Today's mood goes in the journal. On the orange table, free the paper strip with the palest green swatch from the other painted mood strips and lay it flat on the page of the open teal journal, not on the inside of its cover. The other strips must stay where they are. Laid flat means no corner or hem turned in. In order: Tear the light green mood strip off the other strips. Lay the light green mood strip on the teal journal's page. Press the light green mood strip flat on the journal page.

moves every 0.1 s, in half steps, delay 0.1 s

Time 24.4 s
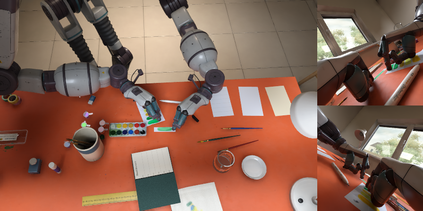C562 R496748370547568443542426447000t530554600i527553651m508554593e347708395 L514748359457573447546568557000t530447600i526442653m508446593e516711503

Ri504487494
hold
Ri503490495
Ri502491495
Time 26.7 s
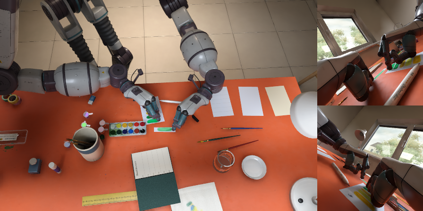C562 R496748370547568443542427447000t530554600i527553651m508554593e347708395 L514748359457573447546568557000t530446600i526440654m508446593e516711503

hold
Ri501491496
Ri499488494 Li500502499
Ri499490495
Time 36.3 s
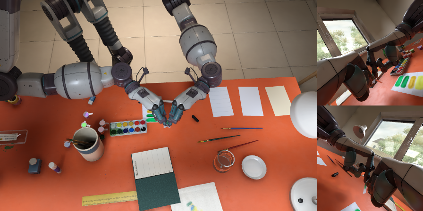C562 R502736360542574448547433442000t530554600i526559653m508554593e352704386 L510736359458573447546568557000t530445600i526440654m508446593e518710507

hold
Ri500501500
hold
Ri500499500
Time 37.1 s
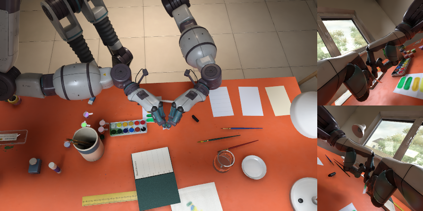C562 R501735357541574448547433442000t530554600i526559654m508554593e351703386 L508735355457573447546568557000t530446600i526440654m508446593e518709504

R469494431500506500500e476472474 L467494427500508500500
R465496433500506500500e474472479 L463496429500508500500
R464498435500506500500e475474481 L466498434501506497500
R467496441500508500500i500501500e479476484 L465494437499506498500
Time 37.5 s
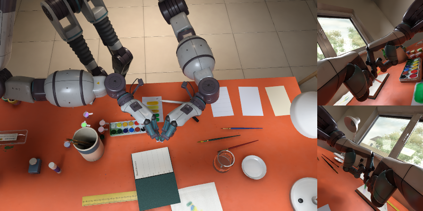C562 R494734342539574446544433440000t530554600i526559653m508554593e346697381 L501735340453573450549569554000t530446600i526440654m508446593e515705488

R468502447500508500500e481482489 L467504445500506500500
R470502452500506500500e484484490 L470502448500506500500
R475506459500506500500e488488493 L474504455502506499500e494470447
R479506466500508500500e494494496 L478506464501506497500e503466456
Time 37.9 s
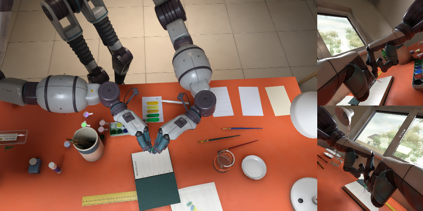C562 R487735331536574444541433438000t530554600i526559653m508554593e342693378 L494735328451573452552569551000t530446600i526440654m508446593e511700473

R487506477 L486508476e507470468
R491510486 L492508484e504480480
R494510492 L497508493500500500500e504490489
R498506496i499502501 L498508496e506494495
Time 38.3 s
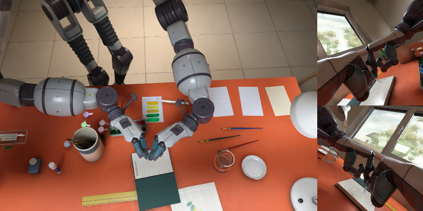C562 R484736326535574443539433437000t530553600i526559653m508554593e341691377 L491736323451573453553568550000t530446600i526441654m508446593e512694466

R506508499 L507510497e511490495
R515516499i500501500 L515516499e514484491
R521520498 L520518499e513482489
R521518497 L520516499e509482487
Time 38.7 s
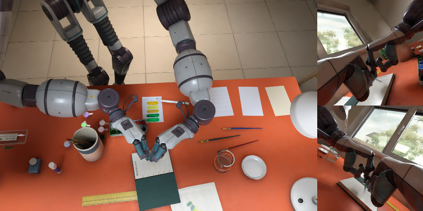C562 R486739326535574443539433437000t530554600i526560653m508554593e342693378 L493739323451573453554568550000t530446600i526441654m508446593e514691464

R517518498 L515518499e504486485
R512518501 L513518498e500488487
R507518501 L508518498e500490487
R502518499i500499500 L504518500i500499500e498490487
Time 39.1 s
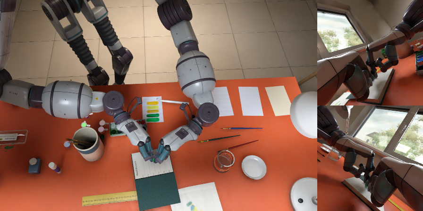C562 R490743326535574443539433437000t530554600i526560653m508554593e346696379 L497743323451573453553568550000t530446600i526441654m508446593e515688461

R499516498i500500501 L503518501e497490490
R497512499i500499500 L502512499e500492491
R494508501 L504508498e503492492
R490504503i500499500 L509504500e505490493
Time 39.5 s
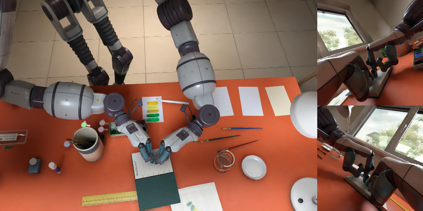C562 R489746325535574443539433437000t530554600i526561654m508554593e347697380 L497746323450573453553568550000t530446600i526440654m508446593e514686459

R487504502 L513504498i500499500e505488491
R487504500 L514504497e505488491
R487504500i500498499 L513504498e505488491
R487504500 L515504499e506486490
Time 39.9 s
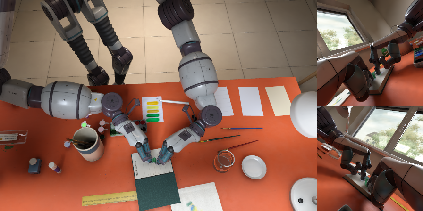C562 R487746326535574443539433437000t530554600i526561654m508554593e345696380 L499746322450573453553568550000t530446600i526439654m508446593e515684457

R486504498 L515504499i499499500e504486489
R486504498 L514504497e501488488
R488504499i500499500 L511504499e500490491
R496504500 L506504499e501496497
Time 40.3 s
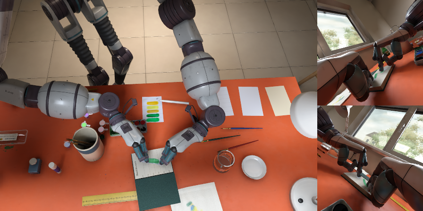C562 R484746326535574443539433437000t530554600i526560654m508554593e342695380 L502746322450573453553568550000t530446600i526439654m508446593e516681455

hold
Ri500498499
hold
R499498498i500497499 L502498499
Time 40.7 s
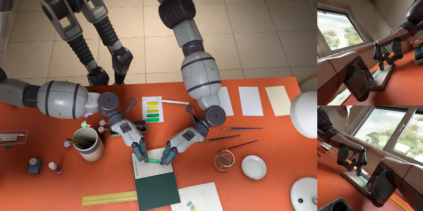C562 R484746326535574443539433437000t530554600i526560654m508554593e342695380 L503746322451573453553568550000t530446600i526439654m508446593e516680455

R500492500i500499500 L502490499
R501470502i500499499 L503470501i499500500e531498523
R498444505i500499500 L504444505i500499500e550494538
R492426515i500501500 L514424515i500501500
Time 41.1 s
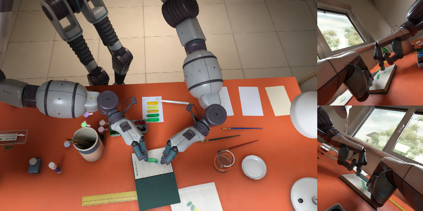C562 R484741326535574443539433437000t530554600i526558653m508554593e341694379 L503741322451574453554568550000t530446600i526440654m508446593e519681457

R484420528 L520418523
R477420540e469468486 L534418533
R471424550e467466487 L544422541
R469440551e469472495 L545440543
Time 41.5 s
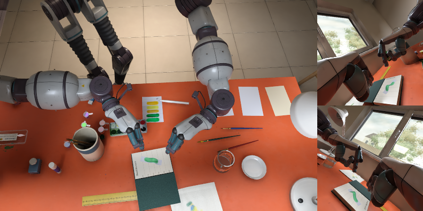C562 R480724333535574443539433437000t530554600i526559653m508554593e336687376 L509724328451574453554567551000t530445600i526440654m508446593e533678469

R472456547e475480499 L538456537
R484476530 L525474524
R492494511
R499500498500502500500
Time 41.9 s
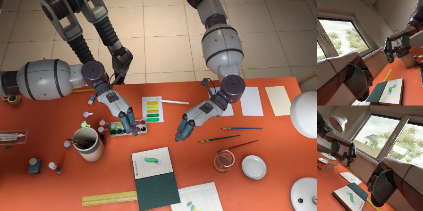C562 R475716341535574443539433437000t530554600i526559653m508554593e330683375 L515716335451574453554568550000t530445600i526440654m508446593e542675478

hold
hold
R505510491 L483510493
R510526475500502500500 L458526478e478510477
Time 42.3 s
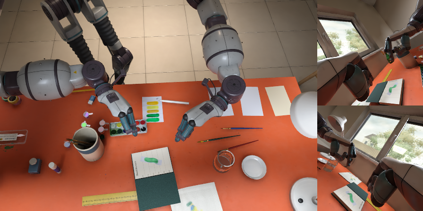C562 R475716341534574443539433436000t530554600i526559653m508554593e330683375 L515716334451573453553568550000t530445600i526440654m508446593e542675478

R515544462500504500500 L437546466e465518468
R517554456500506500500 L431554463e453522463
R516556464500506500500 L433560468e449526465
R515552471500506500500 L447558473e450522466
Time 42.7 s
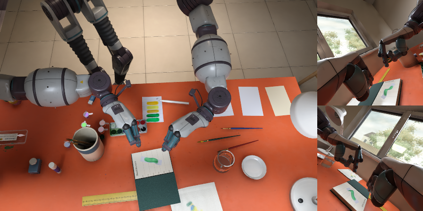C562 R478726332532574442537433435000t530554600i526559653m508554593e334687377 L502726327450573454553568550000t530445600i526440654m508446593e535679471

R509554478500504500500 L460560482e454520469
R507552483499504498500 L471558485e456516473
R504544489 L482548491e465512479
R503532496 L491536495e478508486
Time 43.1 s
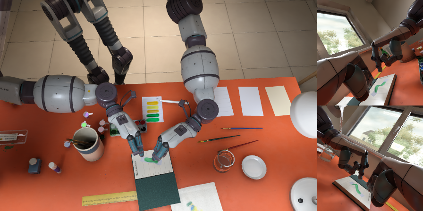C562 R480737328531574440534433434000t530554600i526559653m508554593e339693379 L494738323450573453553568550000t530445600i526440654m508446593e524683464

R499518498 L497524499
R498512501 L498522501
R500510500 L500518500
R500512500 L502514499
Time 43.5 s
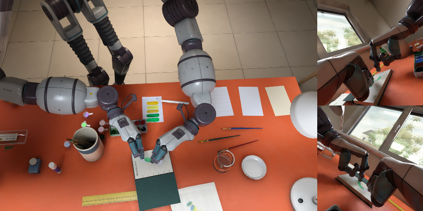C562 R480741328531574440534433434000t530554600i526559653m508554593e340695381 L493744323450573453553568550000t530445600i526440654m508446593e520685462

R500514500 L502512499
R500514500 L500510500
R500514500
R500512500
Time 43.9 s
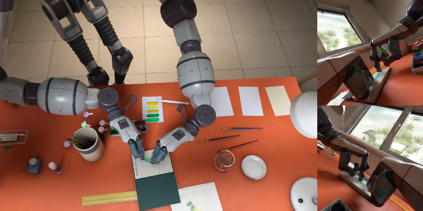C562 R480744328531574440534433434000t530554600i526559653m508554593e341696382 L493746323450573453553568550000t530445600i526440654m508446593e518685460

R500512500
R500510500 L500504500
R500506500
hold
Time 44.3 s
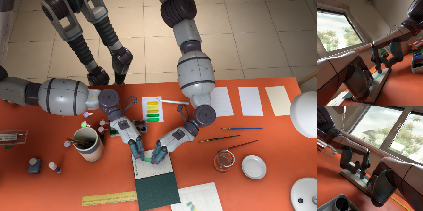C562 R480746328531574440534433434000t530554600i526560653m508554593e341697383 L493746323451573453553568550000t530445600i526440654m508446593e518685460

Ri500499500 Li500502499
hold
Ri500498500 Li501503499
hold
hold
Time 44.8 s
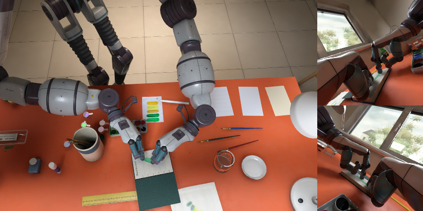C562 R480746328531574440534433434000t530554600i526560654m508554593e341697383 L493746323451573453553568550000t530445600i526439654m508446593e518685460

R501498497 L500496500i500504499
R499488498e499490489 L500486500
R498464501 L503464501i500502499
R498440505i499500500 L507442505i500501500
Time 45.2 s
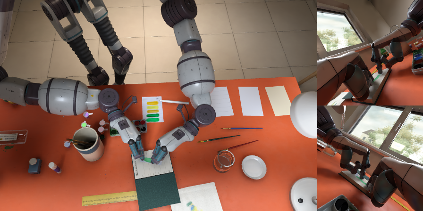C562 R480745328531574440534433434000t530554600i526559653m508554593e341696382 L493745323451573453553568550000t530446600i526441653m508446593e519685461

R494430519i500501500 L513430514i500499500e552484535
R487426528 L520426523t500499500e558480541
R481430538 L533426531i500501500e558480547
R478436546 L539434534e554480547
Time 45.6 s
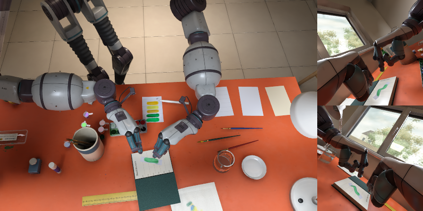C562 R479730331531574440534433434000t530554600i526559653m508554593e337691379 L496731326451574453554568551000t530445600i526441653m508446593e529682469

R477450544 L537450535i500501500e544484541
R482464536 L530464530i500499500e531488532
R490482520 L517482516e517494516
hold
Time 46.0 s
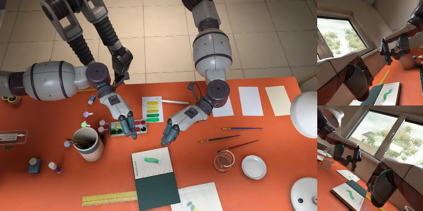C562 R474719340531574441534433434000t530554600i526559653m508554593e332688379 L504719333451574453554568551000t530445600i526440654m508446593e539678478

L499502498i500499500
hold
hold
L501500502
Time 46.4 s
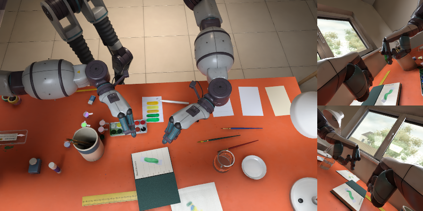C562 R474719341531574440534433434000t530553600i526559653m508554593e332688379 L504719333451573453553568550000t530446600i526440654m508446593e540678478

hold
hold
hold
Rt500502502i499505502 L501500502
Rt499500519i498521505m500502513
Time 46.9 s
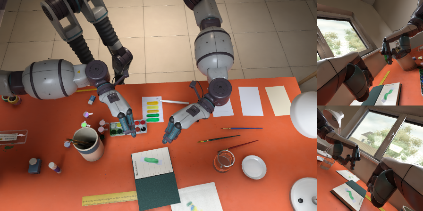C562 R474719341531574440534433434000t530553600i526559653m508554593e332688379 L504719333451573453553568550000t530446600i526440654m508446593e540678478

Rt496480545i497546505m499515539
Rt493445549i502556500m498551556
Rt493438530i505548495m498565545
Rt496455507i502528494m499551519
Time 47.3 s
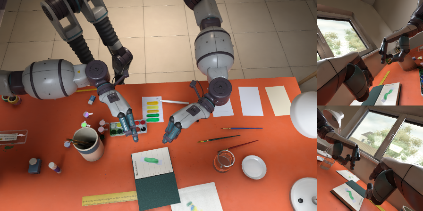C562 R474719341531574440534433434031t526534645i524601659m507571635e332688379 L504718334451573453553568550000t530446600i526440654m508446593e540678479

Rt498479498i504515496m500527501
Rt499491498m500515499
Rm500509500
Rt500499500
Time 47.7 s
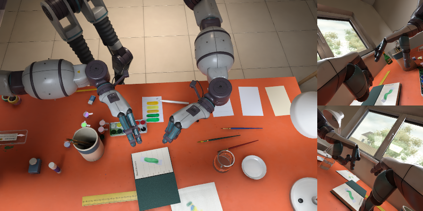C562 R474718341531574440534433434117t521487652i529625655m506626654e332688379 L504718334451573453553568550000t530446600i526440654m508446593e540678478

hold
hold
Lt500499505i499492503m500500503
Lt498505529i498473505m499496521
Lt495531550i498450504m498473549
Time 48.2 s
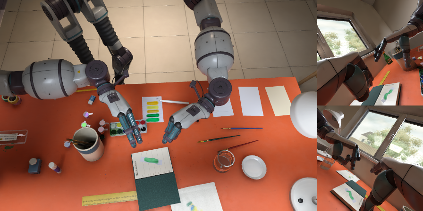C562 R474719341531574440534433434119t521486652i530625655m506630654e332688379 L504718334451573453553568550000t529446603i526436655m508446595e540678478

Lt493560545i502442499m498447553
Lt494560522i505459497m499437537
Lt497535502i505477495m500456512
Lt499515497i503490497m500474501
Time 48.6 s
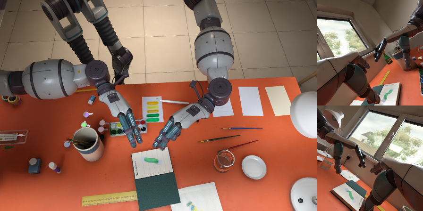C562 R474719341531574440534433434119t521486652i530625655m506630654e332688379 L504718334451573453553568550102t522505654i528378656m506388655e540678478

Lm500488499
hold
hold
hold
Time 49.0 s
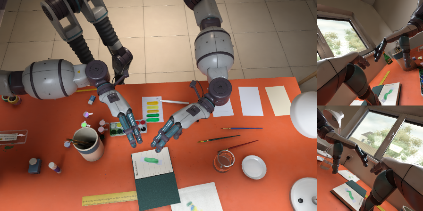C562 R474719341531574440534433434119t521486652i530625655m506630654e332688379 L504718334451573453553568550119t521513652i530370653m506371654e540678478

hold
hold
hold
hold
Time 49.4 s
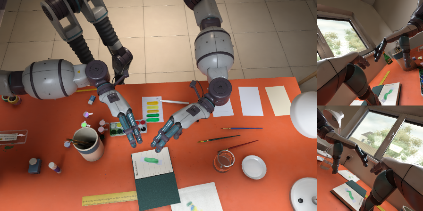C562 R474719341531574440534433434119t521486652i530625655m506630654e332688379 L504718334451573453553568550119t521514652i530370653m506370654e540678478

hold
hold
hold
hold
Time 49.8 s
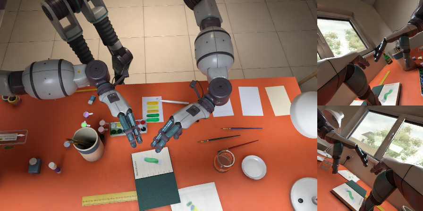C562 R474719341531574440534433434119t521486652i530625655m506630654e332688379 L504718334451573453553568550119t521514652i530370653m506370654e540678478

done
